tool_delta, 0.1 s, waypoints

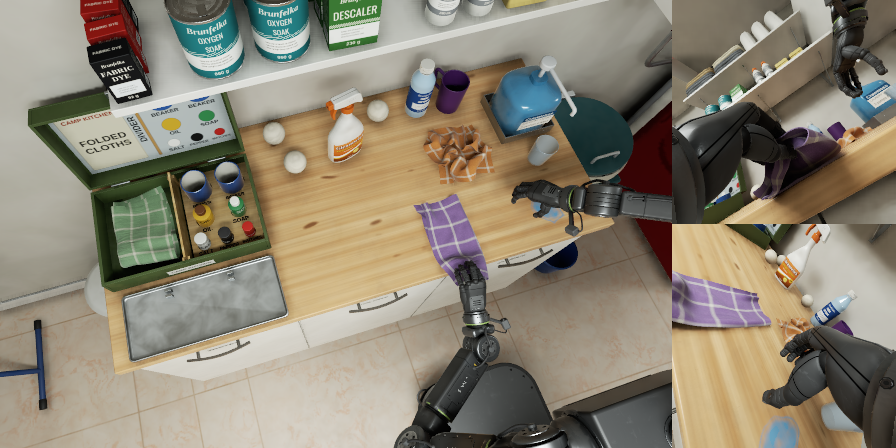R 503 1092 480, -7 100 5, -78 -8 62, 52, tips 13 7 105, 17 72 105, 3 72 105, -11 73 102, -23 74 92. L 352 1136 334, -11 33 94, 10 94 -32, 0, tips 13 -32 106, 19 -42 105, 7 -42 107, -10 -38 102, -23 -40 92. Base. Camera 2077, 1 93 37, 100 -1 0

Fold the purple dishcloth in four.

R499500499500500500501t500500500i500499500m500500500l500500500 L500489502487500497501t502469486i497516492m497509495l500499500 B500499500
